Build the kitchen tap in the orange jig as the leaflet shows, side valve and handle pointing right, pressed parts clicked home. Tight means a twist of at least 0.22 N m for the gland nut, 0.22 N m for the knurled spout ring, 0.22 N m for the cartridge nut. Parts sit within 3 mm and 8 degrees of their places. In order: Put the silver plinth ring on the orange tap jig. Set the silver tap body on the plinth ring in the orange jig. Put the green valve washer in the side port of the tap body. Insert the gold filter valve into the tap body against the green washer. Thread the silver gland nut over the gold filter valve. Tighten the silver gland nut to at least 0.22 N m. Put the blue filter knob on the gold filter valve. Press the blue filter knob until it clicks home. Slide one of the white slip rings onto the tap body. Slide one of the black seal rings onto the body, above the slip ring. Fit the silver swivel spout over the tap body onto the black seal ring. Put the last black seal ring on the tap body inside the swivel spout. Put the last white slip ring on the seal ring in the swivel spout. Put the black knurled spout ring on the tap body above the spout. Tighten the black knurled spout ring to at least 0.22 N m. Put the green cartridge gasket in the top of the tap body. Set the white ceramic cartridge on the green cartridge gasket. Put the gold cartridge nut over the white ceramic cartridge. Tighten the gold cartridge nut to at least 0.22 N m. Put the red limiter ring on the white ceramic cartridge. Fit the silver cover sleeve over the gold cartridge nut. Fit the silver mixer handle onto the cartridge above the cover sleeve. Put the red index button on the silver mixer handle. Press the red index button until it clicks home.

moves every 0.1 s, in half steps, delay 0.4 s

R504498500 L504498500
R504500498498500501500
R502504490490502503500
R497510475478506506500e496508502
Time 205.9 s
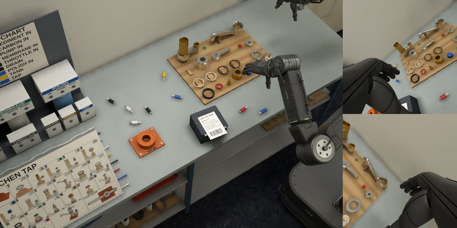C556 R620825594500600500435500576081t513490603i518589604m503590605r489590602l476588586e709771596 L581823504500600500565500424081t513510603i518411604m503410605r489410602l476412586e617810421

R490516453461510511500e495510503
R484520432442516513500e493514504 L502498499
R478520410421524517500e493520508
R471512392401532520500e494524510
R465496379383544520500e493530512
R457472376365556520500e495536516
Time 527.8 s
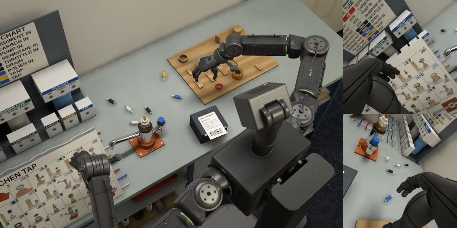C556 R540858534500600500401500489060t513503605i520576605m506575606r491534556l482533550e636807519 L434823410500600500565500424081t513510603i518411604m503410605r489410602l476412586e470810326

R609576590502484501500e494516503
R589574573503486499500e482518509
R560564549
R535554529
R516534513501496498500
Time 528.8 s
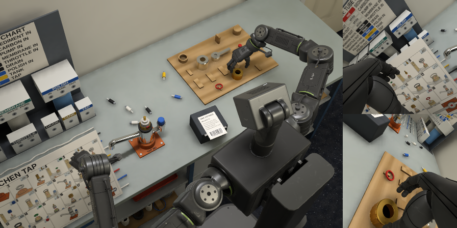C556 R575882564499600500405499470060t513503605i520576605m506575606r491534556l482533550e638815518 L434823410500600500565500424081t513510603i518411604m503410605r489410602l476412586e470810327

hold
R499498497
hold
R499498497
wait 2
R499512497
R499524497
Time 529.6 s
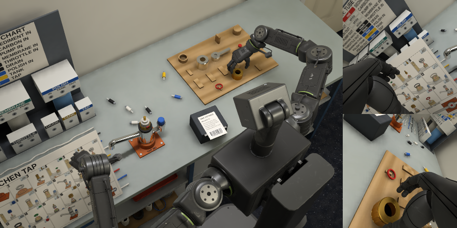C556 R575882564500600500405500469060t513503605i520576605m506575606r491534556l482533550e638815518 L434823410500600500565500424081t513510603i518411604m503410605r489410602l476412586e470810327

R499534497
R501534498t500502500i500498500m500497500
R501528498t500504500i500496500m500495500
Rt500504500i500496500
Rt500504500i500496500m500495500
Rt500504500i500495500m500495500
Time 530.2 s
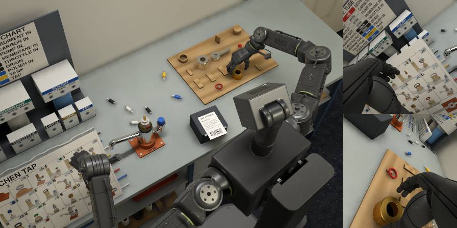C556 R575886564500600499405500469060t513503605i520576605m506575606r491534556l482533550e637817519 L434823410500600500565500424081t513510603i518411604m503410605r489410602l476412586e470810327

Rt500504500m500495500
Rt500504500i500495500m500494500
Rt500499500i500495500m500499500
Rt500501500i500499500m500498499
Rt500509499i499498499m500496498r500500499l501500499
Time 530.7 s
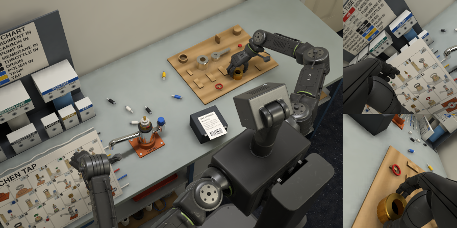C556 R575889564500600500405500469048t513508605i520569605m506568606r491534556l482533550e636818519 L434823410500600500565500424081t513510603i518411604m503410605r489410602l476412586e470810327

Rt501517498i499495499m499493498r500500497l501500498
Rt501520497i499492499m499491498
Rl501500498
Rt501519497i499490499m500489498r500500498l501500498
Rr500500498
R501496498r500500498l500500498
R499484497
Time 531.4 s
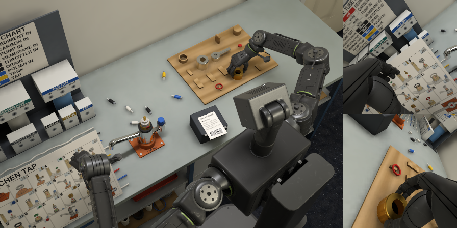C556 R575889564500600500405500469044t513510604i520566605m505566605r491534553l482533548e636818519 L434823410500600500565500424081t513510603i518411604m503410605r489410602l476412586e470810327

R497466494r500500498l500500498
R481444481500498500500
R462426465500494500500t500520497r500501498l500501498
R435414442500492500500
R413408424500488500500e498468504
R397410408500486500500r500501499l500501499e487472507
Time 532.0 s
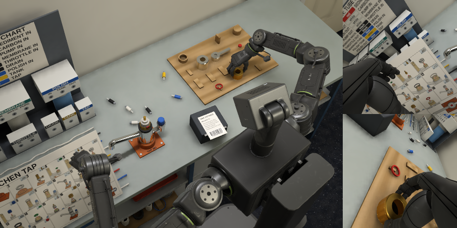C556 R574886564500600500405500469043t513510604i520566605m505566606r492533550l482533545e637816518 L434823410500600500565500424081t513510603i518411604m503410605r489410602l476412586e470810327

R386414398500486500500e472472515
R382420392500484500500e458472521
R379424390499484502500
R378430388499484502500r500501499
R376434387499482502500
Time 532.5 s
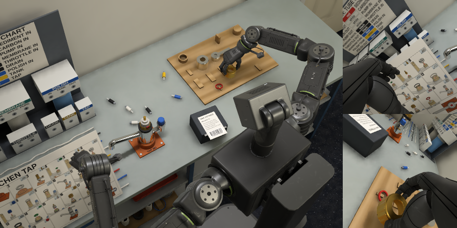C556 R560870551500600500407500463043t512510604i520566605m505566606r492535548l482534543e637811519 L434823410500600500565500424081t513510603i518411604m503410605r489410602l476412586e470810327

R376436387499482502500e406474526
R374438386499482502500e391470523
R374440386499482502500e381468517
R374444386499484502500e376468510
R374446386499484502500e367466501
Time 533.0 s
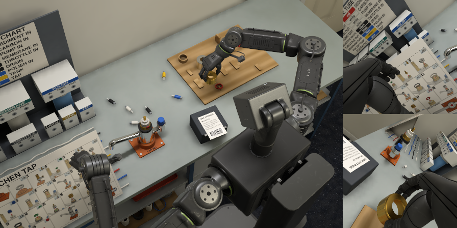C556 R536856530500600500412501453043t512510604i520566605m505566606r492536547l482535543e624806524 L434823410500600500565500424081t513510603i518411604m503410605r489410602l476412586e470809327

R373448385499484502500e361466491
R373452385499484502500e357468480
R371454384499484502500e350472468
R373462385499486502500e354474456
R377468389501486503500
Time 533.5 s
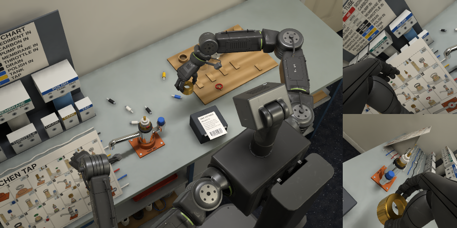C556 R511845509500600500418500443043t512510604i520566605m505566606r492536547l482535543e600799526 L434823410500600500565500424081t513510603i518411604m503410605r489410602l476412586e470810327

R392484399501488503500
R409500415
R438520441499494502500
R464538466
R485550485
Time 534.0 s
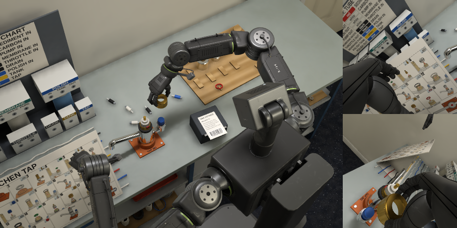C556 R485838486501600500424501435043t512510604i520566605m505566606r492536547l482535543e572794518 L434823410500600500565500424081t513510603i518411604m503410605r489410602l476412586e470810327

R496556495e490526497
R501552498
R503544499
R503530499
hold
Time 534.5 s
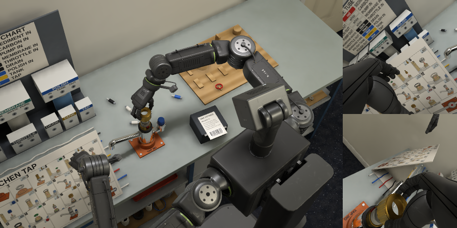C556 R475843477500600500427500432043t512510604i520566605m505566606r492536547l482535543e562799513 L434823410500600500565500424081t513510603i518411604m503410605r489410602l476412586e470810327

hold
hold
hold
hold
hold
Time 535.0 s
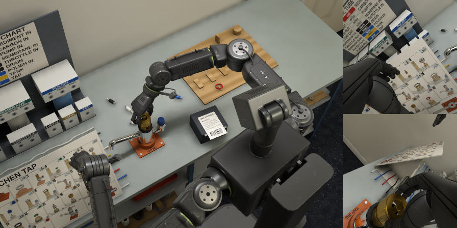C556 R474851477500600500427500432043t512510604i520566605m505566606r492536547l482535543e562801513 L434823410500600500565500424081t513510603i518411604m503410605r489410602l476412586e470810327

R506498501
hold
hold
hold
hold
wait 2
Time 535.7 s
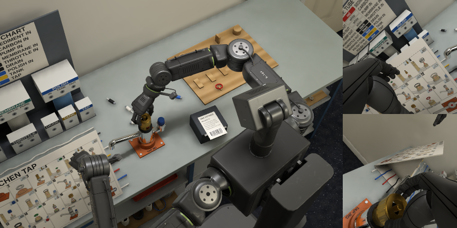C556 R475851477500600500427500432043t512510604i520566605m505566606r492536547l482535543e562801513 L434823410500600500565500424081t513510603i518411604m503410605r489410602l476412586e470810327

hold
R504500502
R502504501
R502508501
R502512501
R503512499
R504512500
R503510499
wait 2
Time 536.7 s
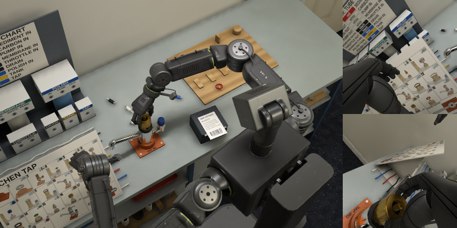C556 R475852477500600500427500432043t512510604i520566605m505566606r492536547l482535543e562803513 L434823410500600500565500424081t513510603i518411604m503410605r489410602l476412586e470810327

hold
hold
R502498501500514500500
R502498501500532500500
R504498502502566501500e512434499
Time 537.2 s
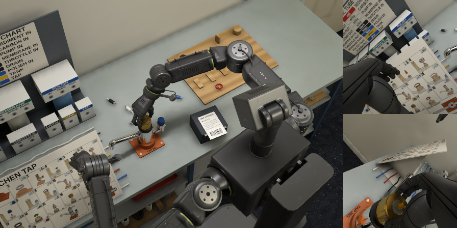C556 R475854477500600500427500432043t513510604i520566605m505565606r492536547l482535543e562804513 L434823410500600500565500424081t513510603i518411604m503410605r489410602l476412586e470810327

R504498502502596501500
R504498502500616500500e498394474
R504498502499626502500e483420467
R504498502499634502500
R504498502498640504500
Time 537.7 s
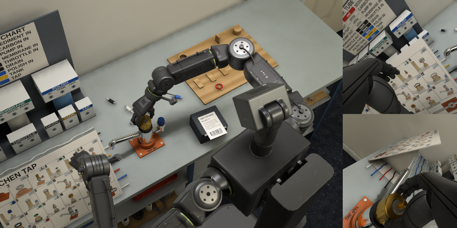C556 R475854477500600501411501455043t513510604i520566605m505565606r492536547l482535543e563796513 L434823410500600500565500424081t513510603i518411604m503410605r489410602l476412586e470809327

R504498502500640504500e437478438
R504498502501632503500t501517498m500490498
R504498502502606501500t500508499i499496499m500496499e442508447
R504498500502572501500t499500500i500501500m500501500e458520467
Rt500499500i500502500e479526489
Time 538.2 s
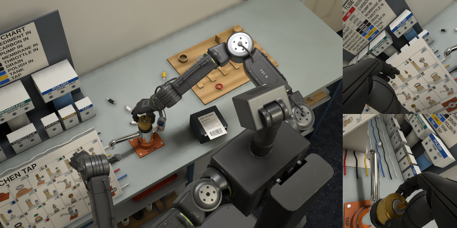C556 R475854477501600499409501541043t512510604i520566605m505566606r492536547l482535543e557784506 L434823410500600500565500424081t513510603i518411604m503410605r489410602l476412586e470809327

R504498500502508501500i500502500m500502500
R504498500500466500500t501499500i500503500m500502500
R504500497501420498500t501497500i500504500m500504500
R504500497501382498500t500496500m500504500
R503498499500360500500t500499500i500502500m500504500r500500501l500500501
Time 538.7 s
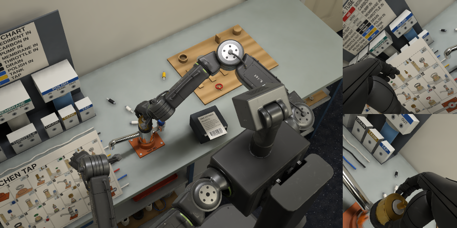C556 R475854478500600500438500578048t511507604i520568605m505567606r492536547l482535543e550786500 L434823410500600500565500424081t513510603i518411604m503410605r489410602l476412586e470810327

R504498500499354502500m500502500r500499503l500499504e563530557
R504496500498354504500r500497504l500499503
R502496501497356505500t500501500r500499505l501499505
R500494500497358505500
R500496500495358504500r500501503l500499503
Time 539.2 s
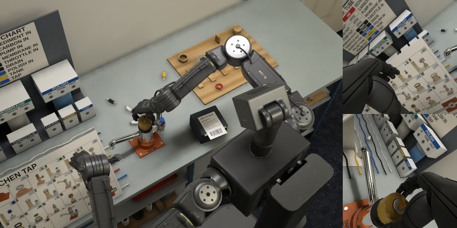C556 R475855477503600500402502519055t512505604i520572605m505572606r492535548l482534544e560790510 L434823410500600500565500424081t513510603i518411604m503410605r489410602l476412586e470810327

R502496501495354504500r500500502e450588474
R504498497494364503500t500505500i500495500m500495500r500499502l500500501
R503496495494398503500
R503496495495436502500t500505500i499500500m500495500r500500501e459512465
Rt500505500i500502500m500500499
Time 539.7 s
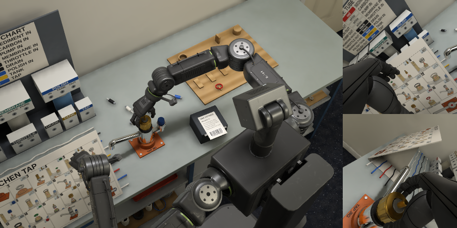C556 R475855478502600502428503431054t512506604i520572605m505572606r492534554l482533549e561805513 L434823410500600500565500424081t513510603i518411604m503410605r489410602l476412586e470810327

Rt500503500i500498500m500498499
Rt500510499i500493500m500495499r500500498l500500499
Rt501516498i499490499m500491498l500500498
Rt501518497i499491499m500490498r500500497l501500498
Rt501519497i499491499m500490498l501500498
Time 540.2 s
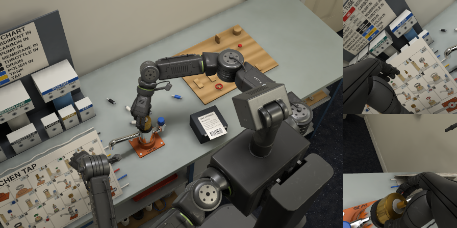C556 R475854477500600500467500406047t513510605i520570605m505569605r492534556l482533550e554809507 L434823410500600500565500424081t513510603i518411604m503410605r489410602l476412586e470810327

R504498500500504500500m500490498r500500498l501500498
R503498499500518500500r500500498l500500498
R503498499502544501500r500500498l500500498
R502498501502580501500
R504498502502612501500r500500498l500500498e556446540
R504500502499628502500
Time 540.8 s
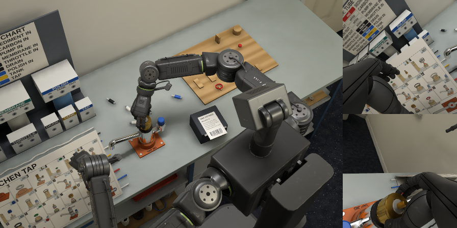C556 R475854477500600500465500406043t513511605i520567605m505567605r492534552l483533546e554809508 L434823410500600500565500424081t513510603i518411604m503410605r489410602l476412586e470810327

R504498500498632504500e531386505
R504500500496632503500t500519497r499501498l500501499e511396488
R504500500498632504500e494436481
R504500500498636504500
R502498501500642504500
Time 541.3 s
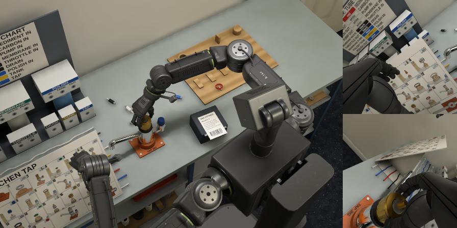C556 R475855477501600502413502450043t513511605i520567605m505567605r492533549l482533544e563798513 L434823409500600500565500424081t513510603i518411604m503410605r489410602l476412586e470809326

R502498501502644505500e435478442
R502498501503640504500t501516497m500490498r500501500l500501500e426472426
R502498501504612502500t500507499i499496499m500496499
R502498501504576502500t499500500i500501500m500501500r500499500l500499500
R504498500503538499500t500499500i500502500r500499500l500499500e477508479
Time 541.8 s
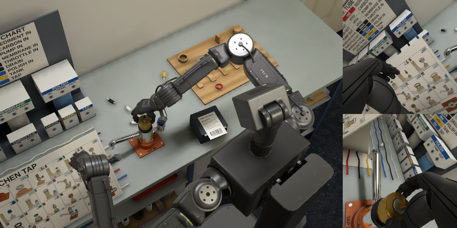C556 R475855477501600499408502539043t512512605i520567605m505568605r491534548l482534543e558788508 L434823410500600500565500424081t513510603i518411604m503410605r489410602l476412586e470810327

R504498500502508501500i500503500m500502500
R504498502500466500500t501499500i500503500m500503500
R502500501500420500500t501497500i500503500m500504500
R503500499500382500500m500502500
R504498500500360500500e570522565
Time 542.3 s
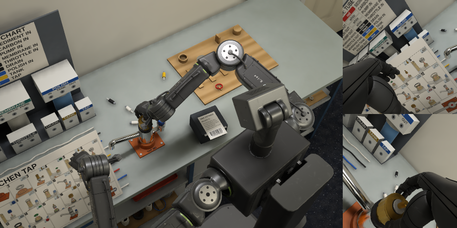C556 R475855477500600500438500578047t511509604i520569605m505569605r491534548l481534543e550786500 L434823410500600500565500424081t513510603i518411604m503410605r489410602l476412586e470809327

R504498500499354502500r500500502l501500501
R504496500500356504500r500499503l501499503
R500494500499360506500r500500506l501499505
R499494502497362505500
R499496502498360504500l500500503
